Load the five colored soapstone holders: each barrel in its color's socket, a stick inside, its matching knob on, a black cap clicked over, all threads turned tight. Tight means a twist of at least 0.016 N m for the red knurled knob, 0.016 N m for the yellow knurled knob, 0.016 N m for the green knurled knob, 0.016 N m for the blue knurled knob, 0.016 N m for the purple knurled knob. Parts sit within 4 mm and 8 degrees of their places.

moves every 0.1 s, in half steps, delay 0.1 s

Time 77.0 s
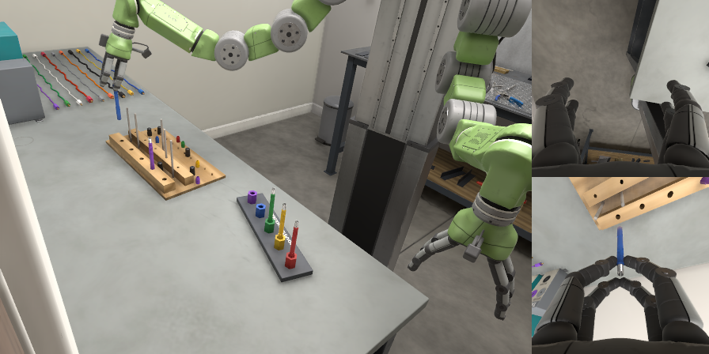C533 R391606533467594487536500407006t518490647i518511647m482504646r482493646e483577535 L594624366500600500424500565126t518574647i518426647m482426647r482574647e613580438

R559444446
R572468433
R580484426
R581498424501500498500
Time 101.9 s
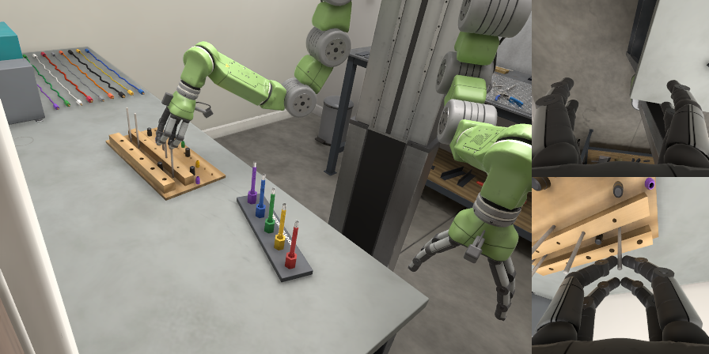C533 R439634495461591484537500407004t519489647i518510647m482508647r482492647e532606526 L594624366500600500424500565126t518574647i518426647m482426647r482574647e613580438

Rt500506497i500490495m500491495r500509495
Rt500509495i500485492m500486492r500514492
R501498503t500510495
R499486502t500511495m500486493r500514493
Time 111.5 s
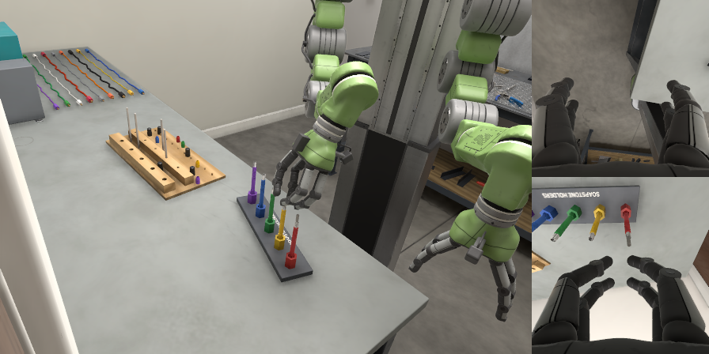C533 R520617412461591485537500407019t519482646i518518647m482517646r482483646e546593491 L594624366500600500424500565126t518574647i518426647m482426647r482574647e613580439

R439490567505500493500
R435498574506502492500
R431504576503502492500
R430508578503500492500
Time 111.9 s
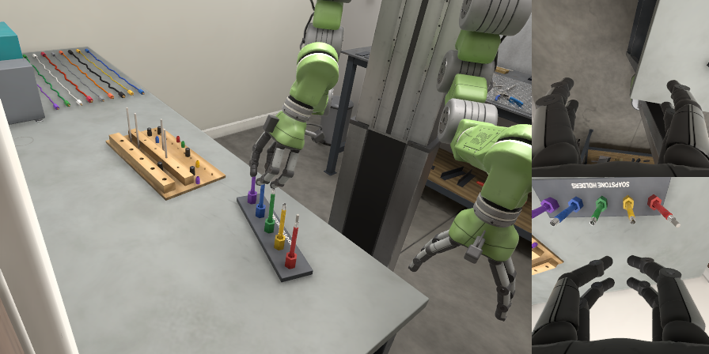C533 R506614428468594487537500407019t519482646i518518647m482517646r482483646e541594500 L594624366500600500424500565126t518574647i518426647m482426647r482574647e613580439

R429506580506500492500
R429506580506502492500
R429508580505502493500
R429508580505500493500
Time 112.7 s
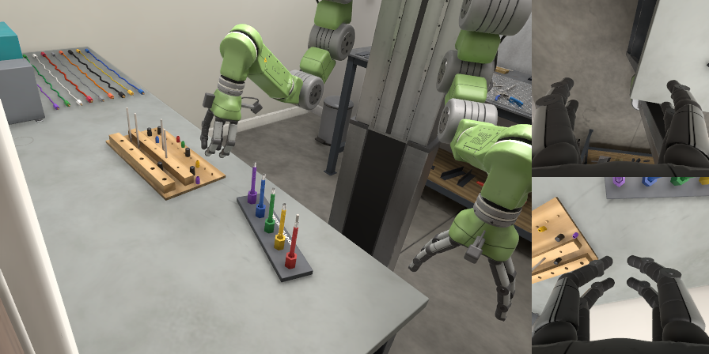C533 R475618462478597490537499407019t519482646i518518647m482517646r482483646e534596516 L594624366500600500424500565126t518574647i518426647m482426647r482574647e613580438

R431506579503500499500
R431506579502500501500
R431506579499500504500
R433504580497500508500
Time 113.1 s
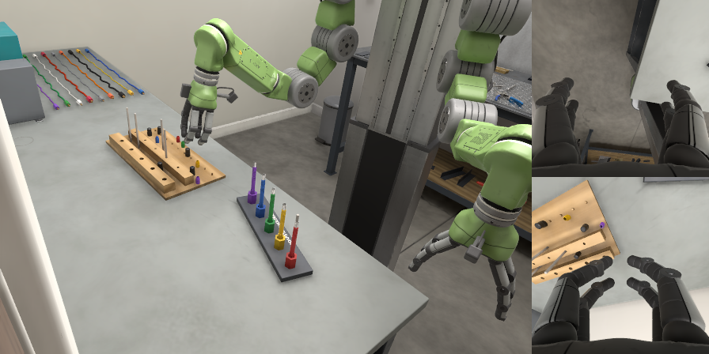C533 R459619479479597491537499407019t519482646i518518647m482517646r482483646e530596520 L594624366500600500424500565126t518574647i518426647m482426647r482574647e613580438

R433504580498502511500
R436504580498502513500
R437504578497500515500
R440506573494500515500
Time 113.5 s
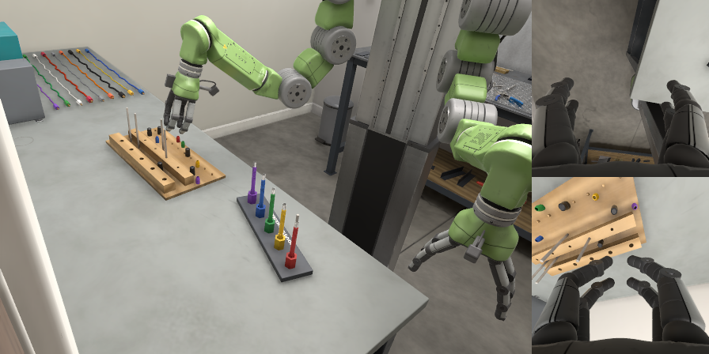C533 R444621497472595489537500407019t519482646i518518647m482517646r482483646e527598524 L594624366500600500424500565126t518574647i518426647m482426647r482574647e613580438

R445508566494500515500
R454512556495502514500
R468516543498502511500
R483516525
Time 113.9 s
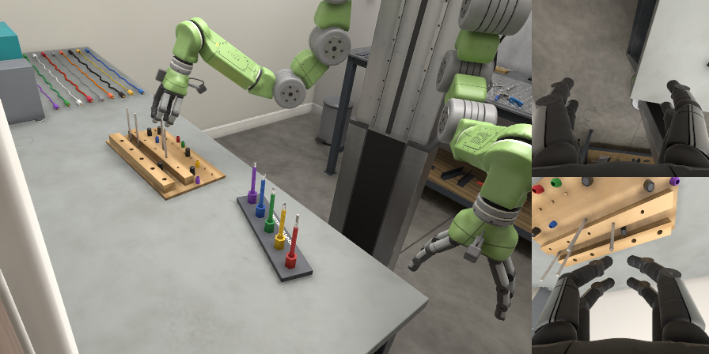C533 R432623510462591485536499407019t519482646i518518647m482517646r482483646e524600527 L594624366500600500424500565126t518574647i518426647m482426647r482574647e613580438

R493516510501500503500
R501510503
hold
hold
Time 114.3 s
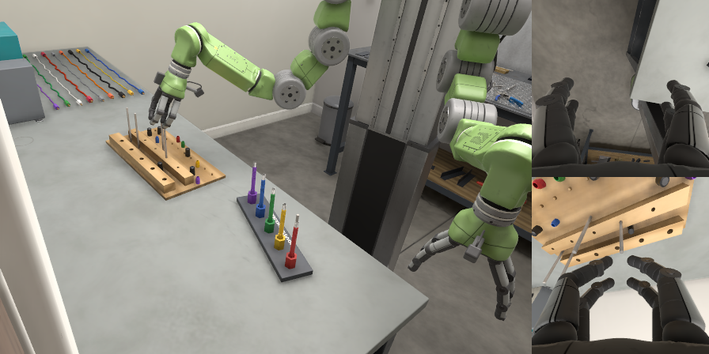C533 R430626512461591485537500407019t519482646i518518647m482517646r482483646e525601528 L594624366500600500424500565126t518574647i518426647m482426647r482574647e613580438

R502498501
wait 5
R503500499
R504500498
hold
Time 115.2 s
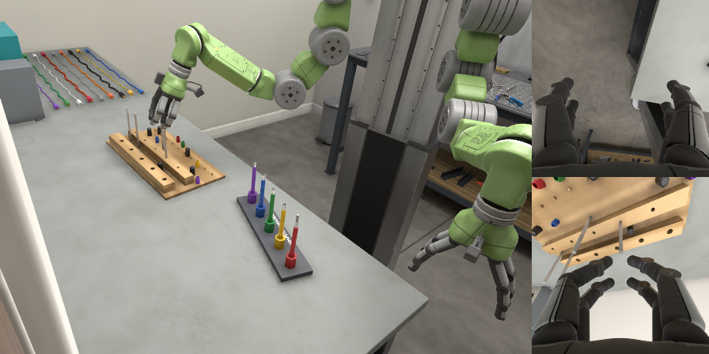C533 R431626512461591485536500407019t519482646i518518647m482517646r482483646e525601528 L594624366500600500424500565126t518574647i518426647m482426647r482574647e613580438

R502498501
hold
R502500501
R502508501
R502518501
R502524501499500502500
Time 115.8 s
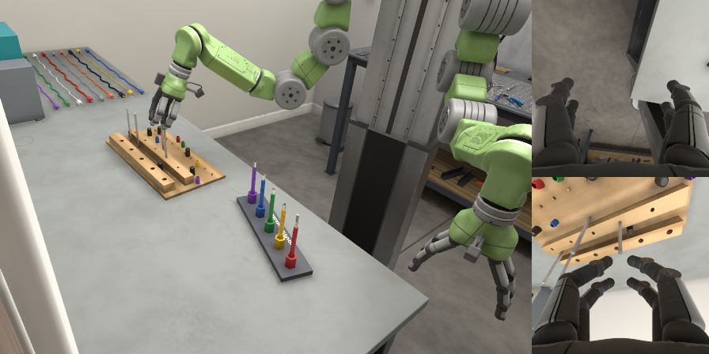C533 R431627512461591485536500407019t519482646i518518647m482517646r482483646e525601528 L594624366500600500424500565126t518574647i518426647m482426647r482574647e613580438

R502528501t500502500i500496499m500498500r500502500
R502524501t500505500i500494499m500496500r500504500
R502518501
R502508501t500505500i500495500m500496500r500504500
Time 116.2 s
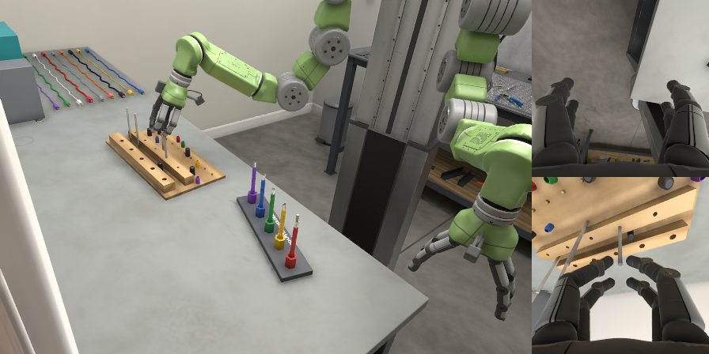C533 R431633512460590484536500407015t519484646i518515646m482516646r482484646e528603529 L594624366500600500424500565126t518574647i518426647m482426647r482574647e613580438

Rt500505500i500496500m500496500r500504500
Rt500505500i500496500m500496500r500504500
Rt500505500i500496500m500496500r500504500
Rt500499500i500501500m500496500r500504500
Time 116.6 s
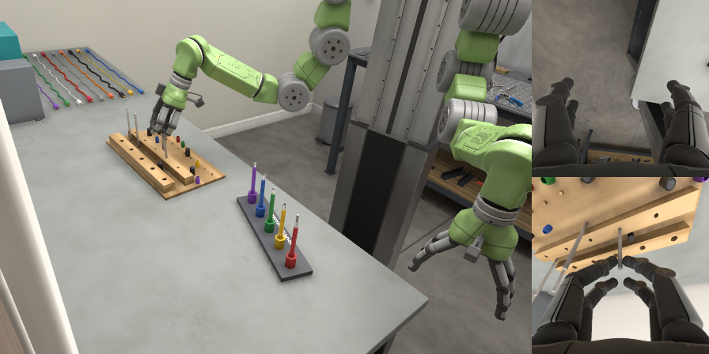C533 R431634512460590484536500407004t519490647i518510647m482511646r482489646e528603529 L594624366500600500424500565126t518574647i518426647m482426647r482574647e613580438

Rm500496500r500504500
Ri500500499m500495500r500504500
Rt500502499i500498499m500499499r500501499
Rt500506498i500492497m500494497r500506497
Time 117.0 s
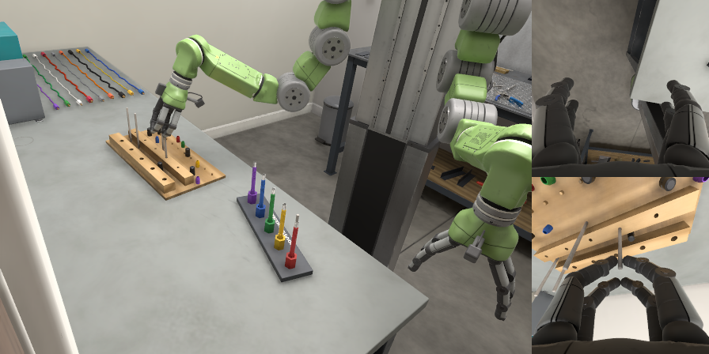C533 R431634512460590484536500407006t519489647i518511647m482507647r482493647e528603529 L594624366500600500424500565126t518574647i518426647m482426647r482574647e613580438

Rt500505500i500496500m500497500r500503500
Rt500501499i500498499m500497499r500503499
Rt500505498i500492497m500492497r500508497
Rt500508495i500486493m500486493r500514493
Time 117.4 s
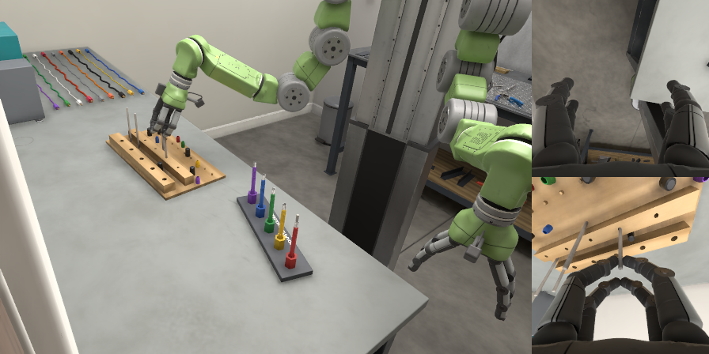C533 R431634512460590484536500407003t519491647i518510647m482507647r482493647e528603529 L594624366500600500424500565126t518574647i518426647m482426647r482574647e613580438

R502498501t500509496m500486493r500514493
R502486501t500510496i500486494m500485493r500514493
R502472501
R502458501
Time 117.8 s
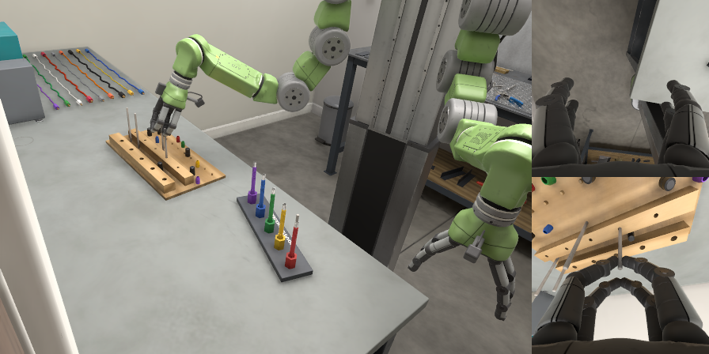C533 R431633512460590485536500407001t519491646i518509646m482505646r482494646e528603529 L594624366500600500424500565126t518574647i518426647m482426647r482574647e613580438

R503450499
R508454491
R518464481
R530470463500498500500
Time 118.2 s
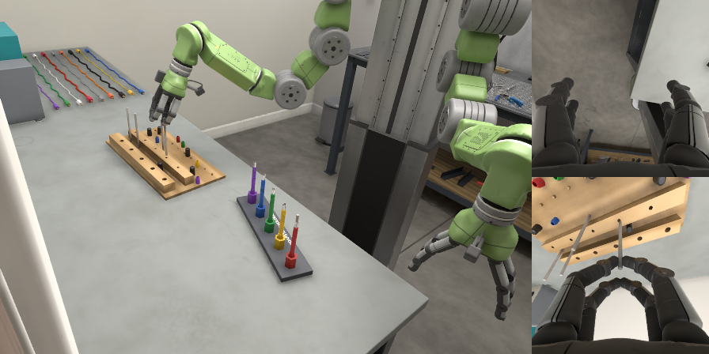C533 R431623511460590484536500407001t519492646i518509646m482505646r482494646e525601528 L594624366500600500424500565126t518574647i518426647m482426647r482574647e613580438

R543468445500496500500
R555472431
R559472424500496500500
R564472420498494499500
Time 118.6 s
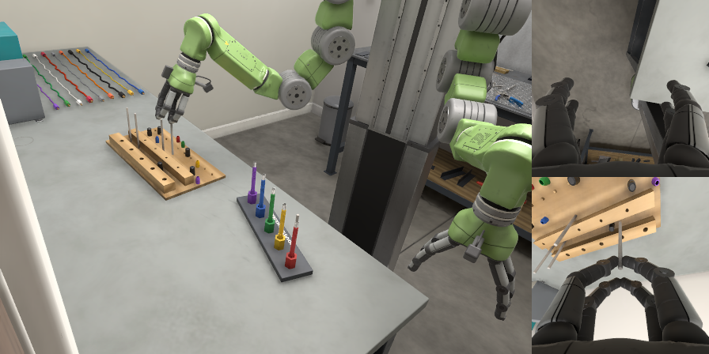C533 R440617499460590484538500407001t519492646i518509646m482505646r482494646e529600526 L594624366500600500424500565126t518574647i518426647m482426647r482574647e613580438

R567474417498494499500
R568474418
R571474418498494499500
R573474419
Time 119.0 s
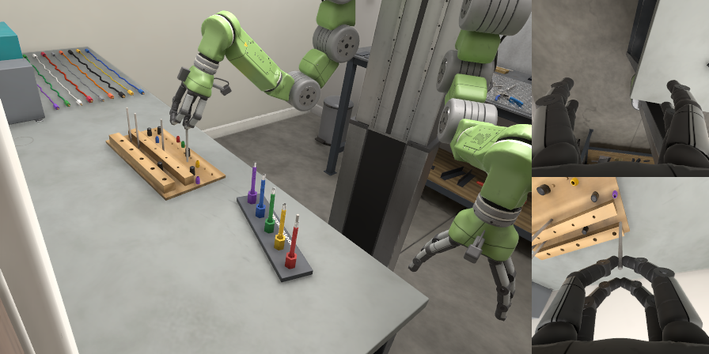C533 R454611481461590483541500409001t519492646i518509646m482505646r482494646e533599523 L594624366500600500424500565126t518574647i518426647m482426647r482574647e613580438

R575474423498494499500
R578474425501494498500
R578474425501494498500
R579474428498494499500
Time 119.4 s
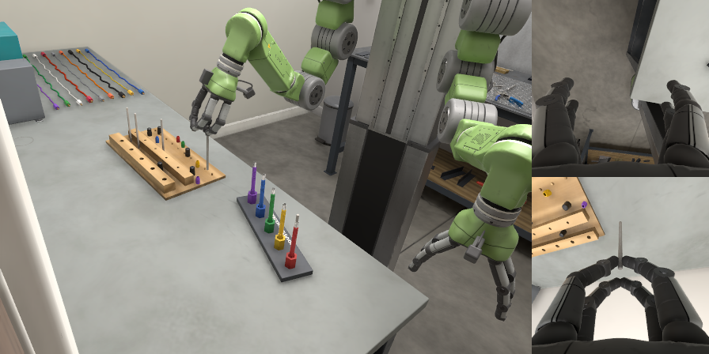C533 R471606464461590482545501410001t519492646i518509646m482505646r482494646e536597519 L594624366500600500424500565126t518574647i518426647m482426647r482574647e613580438

R582474430
R582474433498496499500
R582474433498494499500
R584476434498494499500
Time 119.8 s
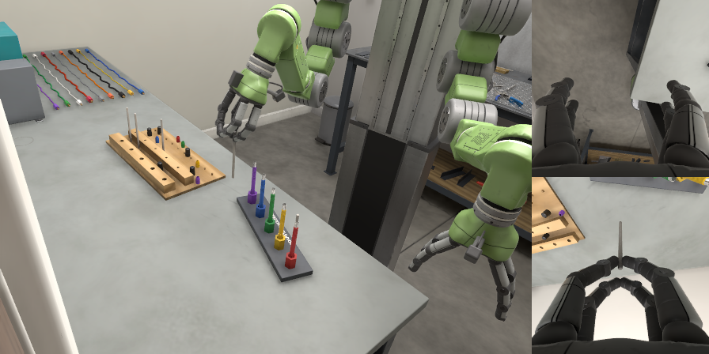C533 R486601449462590480547501412001t519492646i518509646m482505646r482494646e538593513 L594624366500600500424500565126t518574647i518426647m482426647r482574647e613580438

R583476436498494499500
R578478439
R572482445498496499500
R560490454498496499500
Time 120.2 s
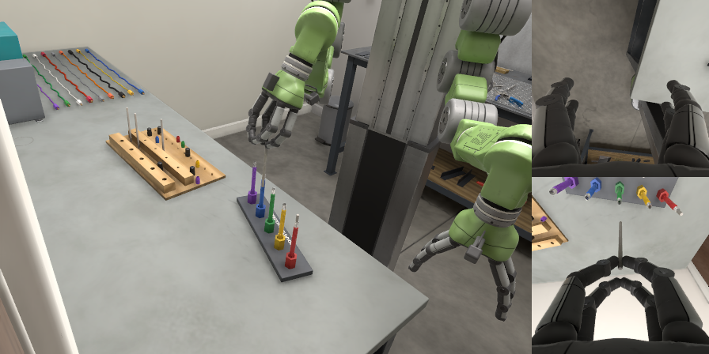C533 R504596434463590479550500414001t519492646i518509646m482505646r482494646e541588504 L594624366500600500424500565126t518574647i518426647m482426647r482574647e613580438

R548498465500496500500
R528506480
R513510492498498499500
R504508501
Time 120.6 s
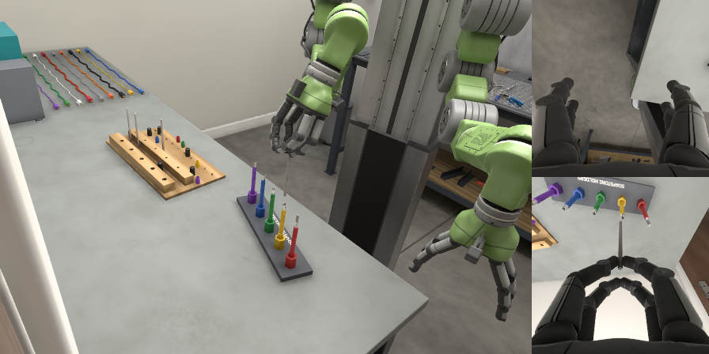C533 R517595424463590478552501415001t519492646i518509646m482505646r482494646e544585498 L594624366500600500424500565126t518574647i518426647m482426647r482574647e613580439

hold
R499500504
hold
hold
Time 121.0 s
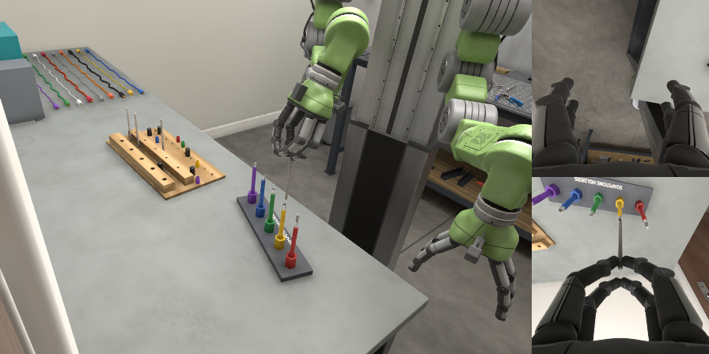C533 R518596423463590478553500415001t519492646i518509646m482505646r482494646e544587499 L594624366500600500424500565126t518574647i518426647m482426647r482574647e613580439

hold
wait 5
R498498506
hold
hold
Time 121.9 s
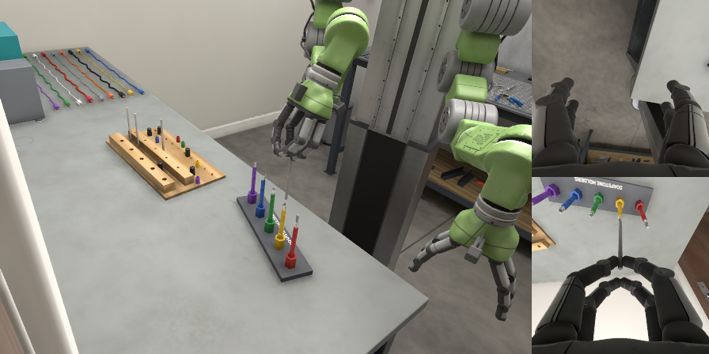C533 R517596424464590478553500415001t519492646i518509646m482505646r482494646e544587499 L594624366500600500424500565126t518574647i518426647m482426647r482574647e613580438

hold
R498504503
R498510503
R498512503
R498512503e501504506
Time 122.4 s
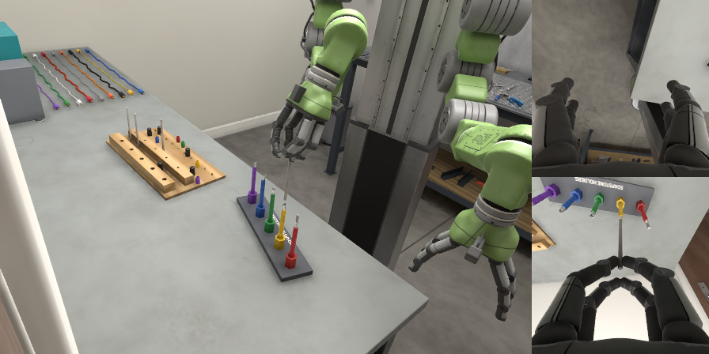C533 R517597424464590478553500415001t519492646i518509646m482505646r482494646e544588499 L594624366500600500424500565126t518574647i518426647m482426647r482574647e613580438

R499510504e500500507
R499508504e501502506
R499508504e501502503
R501508503e499500504
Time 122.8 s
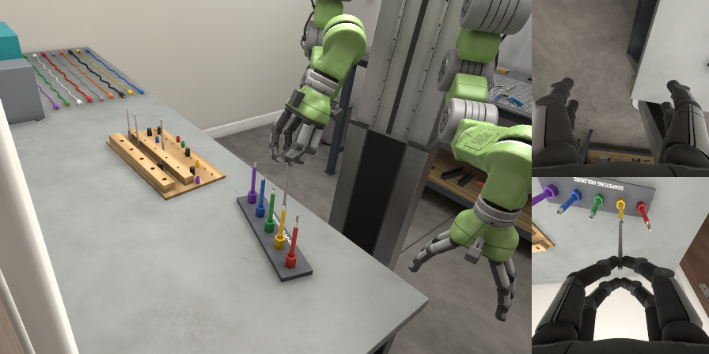C533 R517600424464590478553500415001t519492646i518509646m482505646r482494646e544588500 L594624366500600500424500565126t518574647i518426647m482426647r482574647e613580439

hold
hold
hold
Ri500489495m500485493r500515493
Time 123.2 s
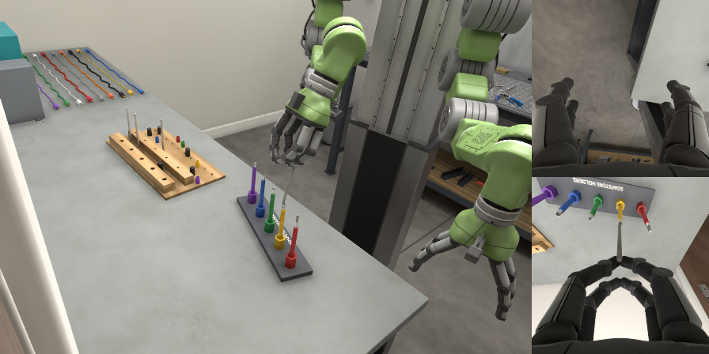C533 R517601424464590478553500415000t519494645i518506645m482505646r482494646e544588501 L594624366500600500424500565126t518574647i518426647m482426647r482574647e613580439

R499500504
hold
Rt500508496
hold
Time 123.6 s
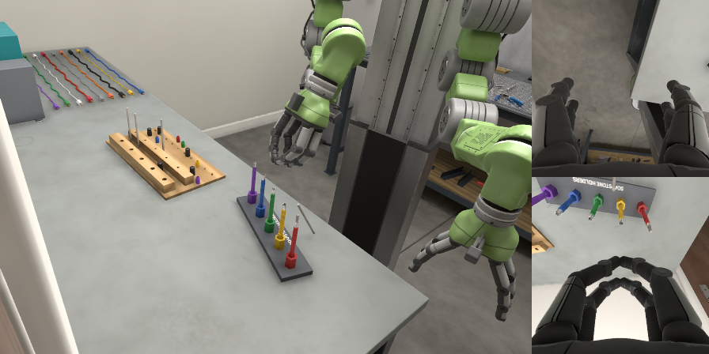C533 R517601424464590478553500415000t519494645i518506645m482505646r482494646e544589501 L594624366500600500424500565126t518574647i518426647m482426647r482574647e613580439

R501498503
Rt500502499i500497499m500493497r500507497
Rt500499500i500499500m500496498r500504498
Ri500499500
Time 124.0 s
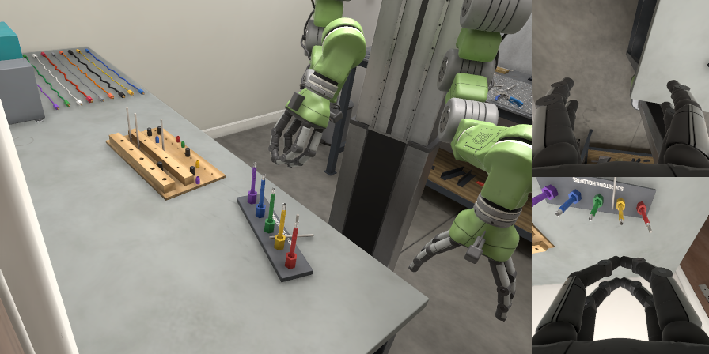C533 R517601424464590478553500415000t519494645i518506645m482505646r482494646e544589501 L594624366500600500424500565126t518574647i518426647m482426647r482574647e613580439

Rm500496498r500504498
Rt500501499i500499499
Rt500505498i500494497m500491496r500509496
R501494503m500492496r500508496
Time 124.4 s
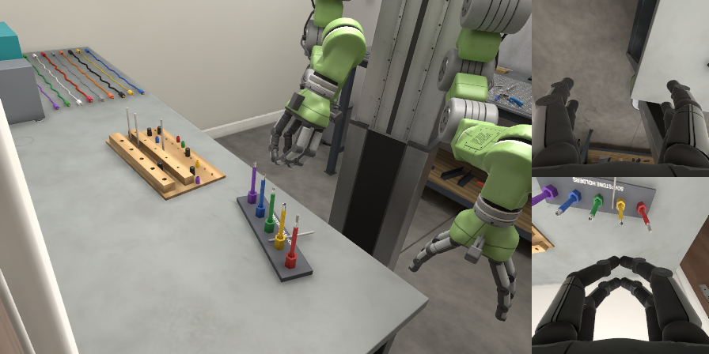C533 R517601424464590478553500415000t519492646i518506645m482506646r482493646e544589501 L594624366500600500424500565126t518574647i518426647m482426647r482574647e613579439

R501484503t500499499i500501499m500500498r500500498
R501482506t500491501i500509501m500510500r500490500
R509490508500502500500t500488501i500512502m500514501r500486501
R517510514499504502500r500488501
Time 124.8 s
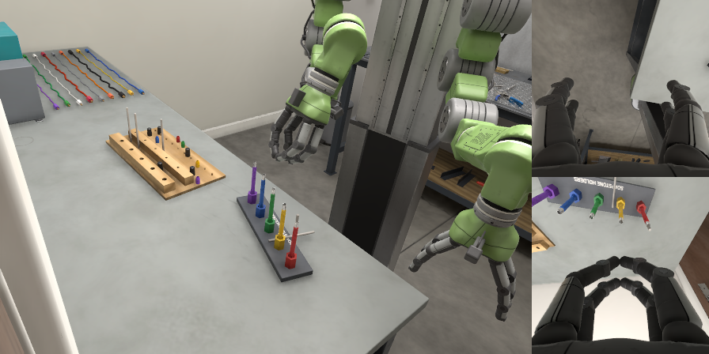C533 R517599424464590478553500415000t519492645i518507645m482506646r482493645e544587501 L594624366500600500424500565126t518574647i518426647m482426647r482574647e613579439

R527534521498506503500t500496501r500494501
R535558527498510503500m500502500
R543574532498512503500
R547584534497512505500
